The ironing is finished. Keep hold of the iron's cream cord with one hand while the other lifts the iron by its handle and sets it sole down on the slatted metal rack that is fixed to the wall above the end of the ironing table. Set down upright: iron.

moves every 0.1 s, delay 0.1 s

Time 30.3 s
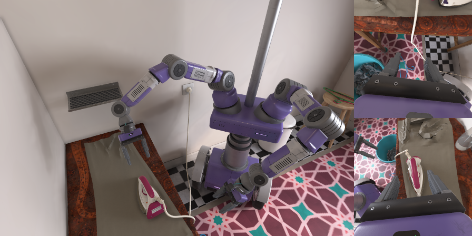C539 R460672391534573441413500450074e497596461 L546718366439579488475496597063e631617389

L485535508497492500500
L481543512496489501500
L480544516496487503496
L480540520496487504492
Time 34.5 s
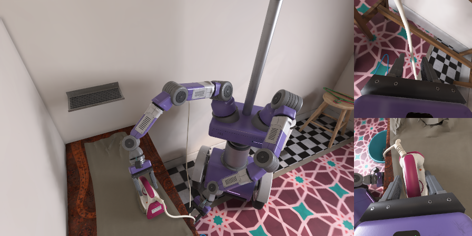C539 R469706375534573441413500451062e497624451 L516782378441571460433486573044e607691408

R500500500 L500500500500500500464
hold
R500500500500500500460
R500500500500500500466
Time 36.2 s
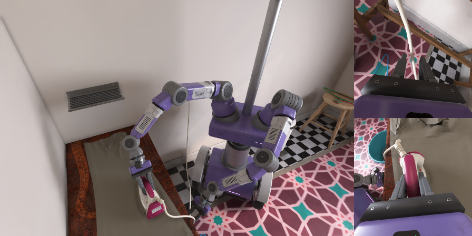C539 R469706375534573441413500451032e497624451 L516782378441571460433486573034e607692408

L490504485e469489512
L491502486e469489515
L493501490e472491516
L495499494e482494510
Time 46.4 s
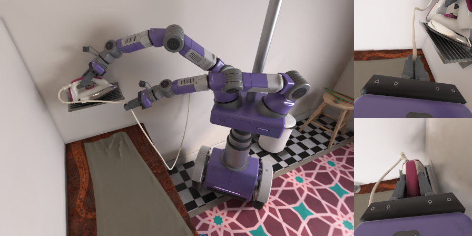C539 R380624474427560467460501592032e497573488 L435647454409538486486501599007e562611455

R505500503499501504500
R505500502499501503500
R505499501499500503500
R504499502499500503500 L500498500
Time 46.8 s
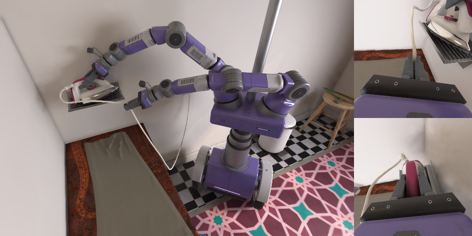C539 R382624475424555466460501592032e499570491 L435647454409538486486501599007e562611455

R503501502499501502500
R502501501
R501502500
R501503500
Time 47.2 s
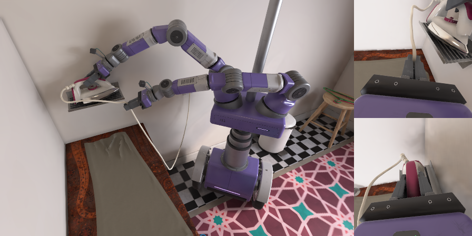C539 R383625476422552465460501592032e500569493 L435647454409538486486501599007e562611455

R501504500 L500499500500500501500
R500505500
R500505500
R500504500
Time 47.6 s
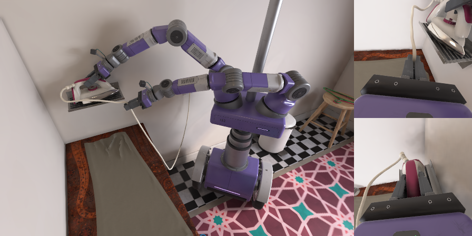C539 R383626476422552465460500592032e499569493 L435647454408538486486501599007e562611455

R501498500500500500500 L500500500
L500500500
hold
hold
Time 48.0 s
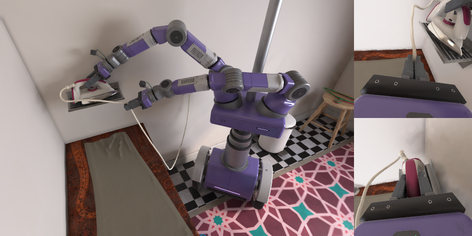C539 R383626476422552465459500591032e499569493 L435647454408538486486501599007e562611454

hold
hold
R500498500500501500540
R500500500499501500500
hold
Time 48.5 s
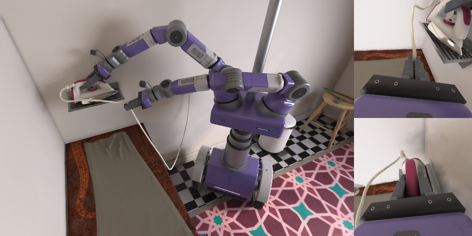C539 R383626476422552465460500591032e499569493 L435647454408538486486501599007e562610454

R500500500
hold
hold
hold
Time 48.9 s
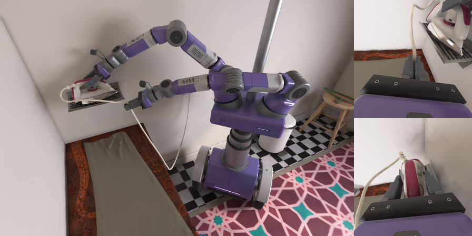C539 R383626476422552465460501592066e499569493 L435647454408538486486501599007e562610454

hold
L500499500500500501540
R505494502 L500499500500500500540
R512483505500500500503 L499499500500500500540
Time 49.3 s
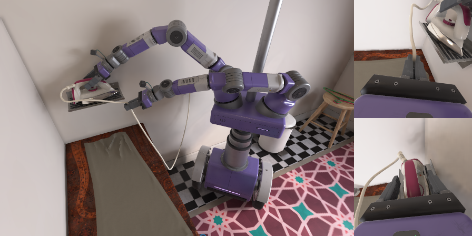C539 R383626476422552465460501592072e499569493 L435647454408538486486501599007e562610454

R520472507 L502498500500502501540
R527466506 L507498501500506500540
R532464500 L512497499500510500540
R533466493 L516498498500514500535
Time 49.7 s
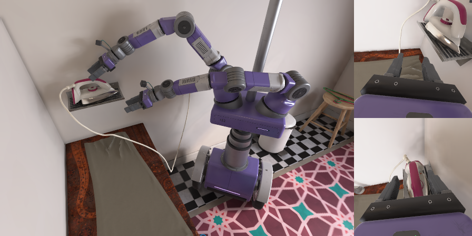C539 R393614478422551465460501592075e508561496 L437646455408538492491501600058e563608452

R529472491 L523497498500515500500
R522480493 L530496497500514500500
R513488496 L535494496500512500500
L538493494500510500500
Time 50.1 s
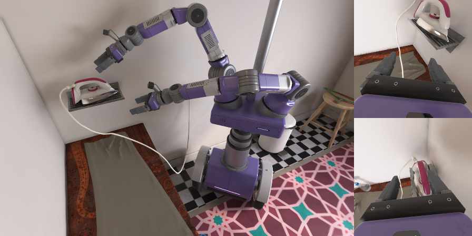C539 R404603475422551465460501592075e521552503 L448645453408538511512501599086e570601434

L534493495500507500500
L526495496500505499500
R500500500 L516497498500503499500
hold
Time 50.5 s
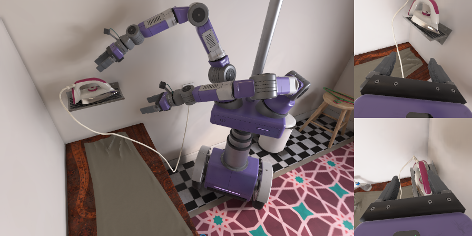C539 R405602475422552465460501592075e523552503 L461642451410538519521502598086e582597419

R500500499
hold
L500500500
hold
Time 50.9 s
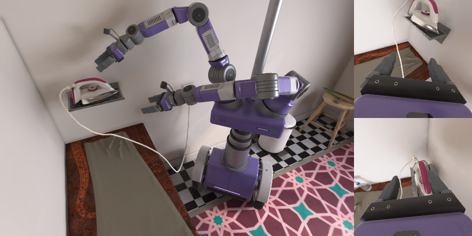C539 R405602474422552465460501592075e523552503 L462642451410538520522501598086e583597418

hold
hold
hold
hold
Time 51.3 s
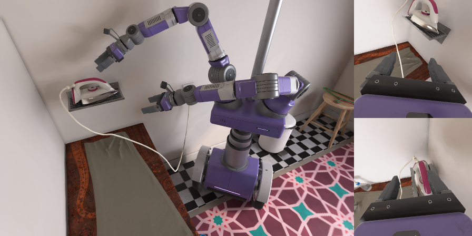C539 R405602475422552465460501592075e523552503 L462642451410538520522501598086e583597418

hold
hold
hold
hold
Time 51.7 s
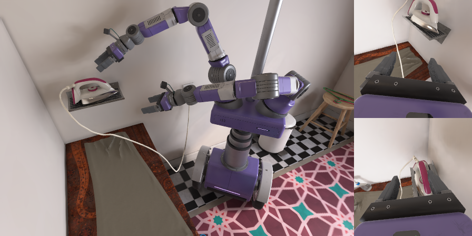C539 R405602475422552465460501592075e523552503 L462642451410538520522501598086e583597418

hold
hold
hold
hold
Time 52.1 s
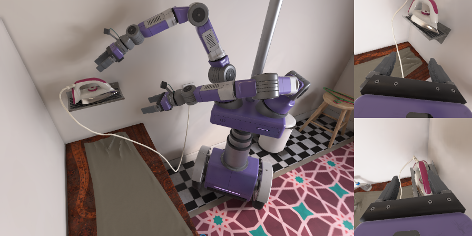C539 R405602475422552465460501592075e523552503 L462642451410538520522501598086e583597418

hold
hold
hold
hold
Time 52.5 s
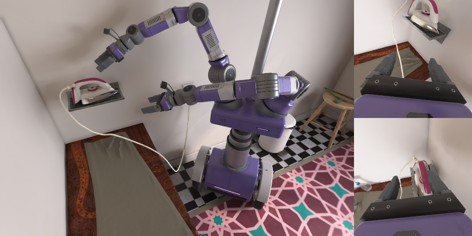C539 R405602475422552465460501592075e523552503 L462642451410538520522501598086e583597418

hold
hold
hold
hold
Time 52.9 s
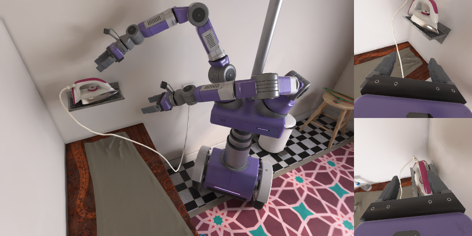C539 R405602475422552465460501592075e523552503 L462642451410538520522501598086e583597418

done
